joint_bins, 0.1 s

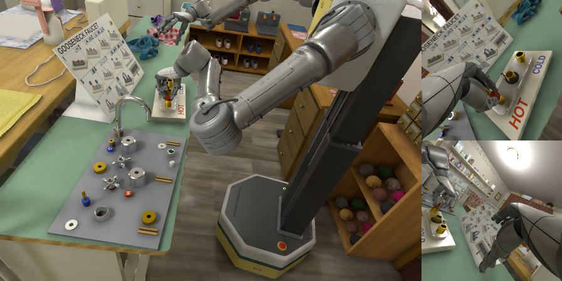R joints 59 66 -87 87 20 31 53, 697 -210 1032, 27 55 -79, 35 70 62, 104, tips 9 -10 133, 25 112 135, 6 113 135, -11 113 131. L joints 41 45 -64 121 21 -76 67, 581 112 930, 1 0 -100, -97 24 -1, 9, tips 17 -38 134, 26 -63 136, 5 -64 134, -11 -47 60. Torso joints 811. Base. Camera 266 935 1479, 11 -75 -66, -96 -25 12

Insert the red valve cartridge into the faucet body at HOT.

128 128 128 128 128 128 128 255 128 128 128 128 128 128 128 128 128 128 128 128 125 128 128 129 120 130 129 0 128 128 128 128 128 128 128 128 128 128 128 128 128 128 128 128
